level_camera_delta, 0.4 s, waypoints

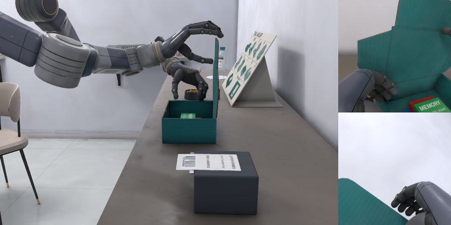R 120 89 1014, 94 33 -8, 33 -94 -3, 59, tips 15 10 125, 21 84 126, 4 84 125, -12 84 122, -27 87 109. L 57 250 1151, -7 67 -74, -98 10 19, 60, tips 15 -9 124, 21 -84 125, 4 -85 125, -12 -85 122, -28 -87 109. Base. Camera 342, 0 26 97, 100 1 0

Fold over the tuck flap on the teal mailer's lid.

R504512499500500493500t500500500i500500500m500500500r500500500l500501500 L499512500500499500499t499500500i500499500m500500500r500500500l500500500 B500500500
